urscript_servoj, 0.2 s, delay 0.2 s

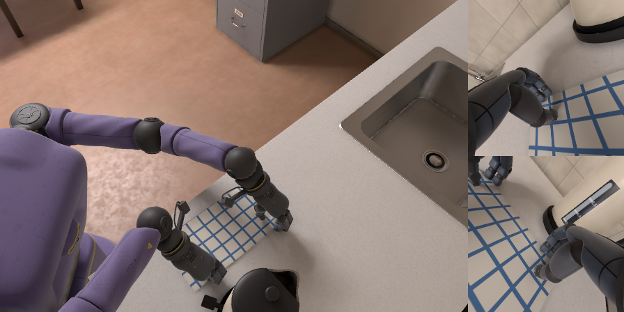R joints 142 13 -113 93 86 -83 105, 617 -73 17, 2 -1 -100, 88 -48 2, 25, tips 17 20 105, 26 61 106, 7 61 106. L joints 105 2 -51 44 52 -78 9, 766 62 15, 0 1 -100, -91 41 0, 28, tips 17 -20 105, 26 -63 106, 7 -63 106. Torso joints 143. Camera 683 -332 919, -2 54 -84, 100 6 2
servoj([2.4711, 0.2242, -1.9805, 1.6292, 1.4951, -1.4550, 1.8357]) # right
rq_move(177) # right
set_thumb([0.017, 0.020, 0.105]) # right
set_index([0.026, 0.061, 0.106]) # right
set_middle([0.007, 0.061, 0.106]) # right
servoj([1.8365, 0.0403, -0.8949, 0.7684, 0.9127, -1.3581, 0.1537]) # left
rq_move(169) # left
set_thumb([0.017, -0.020, 0.105]) # left
set_index([0.026, -0.063, 0.106]) # left
set_middle([0.007, -0.063, 0.106]) # left
set_torso([0.143])

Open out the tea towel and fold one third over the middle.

servoj([2.4756, 0.2216, -1.9753, 1.6524, 1.4930, -1.4641, 1.8591]) # right
rq_move(216) # right
set_thumb([0.017, 0.025, 0.106]) # right
set_index([0.026, 0.053, 0.106]) # right
set_middle([0.007, 0.053, 0.106]) # right
servoj([1.8095, 0.0788, -0.8914, 0.8618, 0.9090, -1.3796, 0.1913]) # left
rq_move(255) # left
set_thumb([0.020, -0.047, 0.096]) # left
set_index([0.026, -0.041, 0.099]) # left
set_middle([0.007, -0.049, 0.103]) # left
